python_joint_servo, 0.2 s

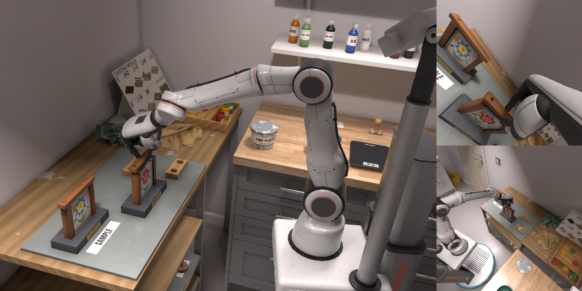R joints 12 8 107 -47 33 14, 650 -207 203, -4 -37 -93, 97 -22 5, 11, tips 20 41 177, 23 83 179, 10 63 91, -14 60 82, -31 58 74. Torso joints 501. Base. Camera 350 1090 981, 3 -87 -48, -100 -6 6
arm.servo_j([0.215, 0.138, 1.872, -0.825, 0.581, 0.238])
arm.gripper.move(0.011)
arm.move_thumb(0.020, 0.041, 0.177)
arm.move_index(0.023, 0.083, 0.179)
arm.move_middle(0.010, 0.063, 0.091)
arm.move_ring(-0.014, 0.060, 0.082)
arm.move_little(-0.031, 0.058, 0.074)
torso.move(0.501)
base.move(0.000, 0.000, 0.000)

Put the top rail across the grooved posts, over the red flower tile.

arm.servo_j([0.215, 0.142, 1.882, -0.838, 0.568, 0.260])
arm.gripper.move(0.000)
arm.move_thumb(0.021, 0.048, 0.175)
arm.move_index(0.023, 0.076, 0.177)
arm.move_middle(0.009, 0.063, 0.092)
